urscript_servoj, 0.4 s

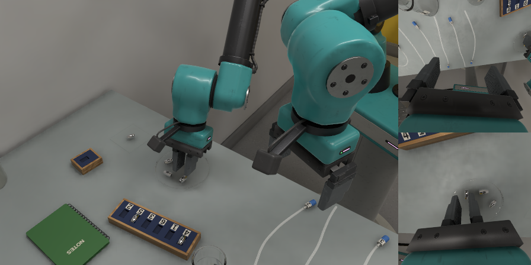R joints -17 50 97 -35 28 14, 706 -58 55, 23 13 -96, 51 -86 0, 18. L joints -13 32 87 -21 66 23, 658 220 260, 0 0 -100, 0 -100 0, 94. Camera 974 453 664, -39 -64 -66, -85 52 -1
servoj([-0.2965, 0.8762, 1.6915, -0.6053, 0.4859, 0.2529]) # right
rq_move(205) # right
servoj([-0.2250, 0.5634, 1.5268, -0.3725, 1.1584, 0.3940]) # left
rq_move(0) # left

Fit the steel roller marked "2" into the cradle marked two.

servoj([-0.2546, 0.8501, 1.7871, -0.6874, 0.4211, 0.3056]) # right
